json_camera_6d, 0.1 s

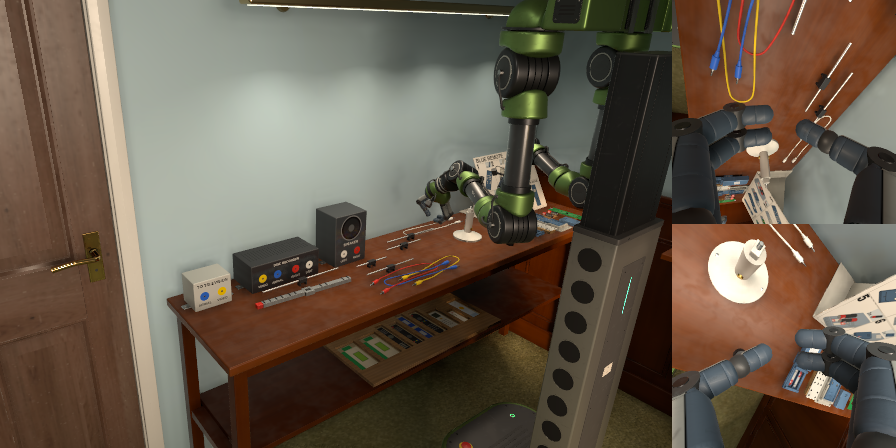R 647 -105 2035, -15 59 80, 23 -76 60, 20, tips 0 -19 129, 12 18 131, -12 18 131. L 340 -20 1829, -4 75 66, -78 -43 44, 20, tips 0 19 130, 12 -18 131, -12 -18 131. Base. Camera 820, 2 -93 -37
{"right": {"position": [0.647, -0.105, 2.035], "rotation": [-0.962, -0.273, 0.024, 0.231, -0.763, 0.603], "gripper": 0.020, "thumb": [0.000, -0.019, 0.129], "index": [0.012, 0.018, 0.131], "middle": [-0.012, 0.018, 0.131]}, "left": {"position": [0.340, -0.020, 1.829], "rotation": [-0.619, 0.504, -0.602, -0.784, -0.433, 0.444], "gripper": 0.020, "thumb": [0.000, 0.019, 0.130], "index": [0.012, -0.018, 0.131], "middle": [-0.012, -0.018, 0.131]}, "base": [0.000, 0.000, 0.000]}

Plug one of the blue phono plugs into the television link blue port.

{"right": {"position": [0.665, -0.090, 2.036], "rotation": [-0.952, -0.298, 0.068, 0.274, -0.734, 0.622], "gripper": 0.021, "thumb": [0.000, -0.019, 0.129], "index": [0.012, 0.019, 0.131], "middle": [-0.012, 0.019, 0.131]}, "left": {"position": [0.374, 0.028, 1.842], "rotation": [-0.720, 0.329, -0.611, -0.693, -0.387, 0.608], "gripper": 0.020, "thumb": [0.000, 0.019, 0.130], "index": [0.012, -0.018, 0.131], "middle": [-0.012, -0.018, 0.131]}, "base": [0.000, 0.000, 0.000]}
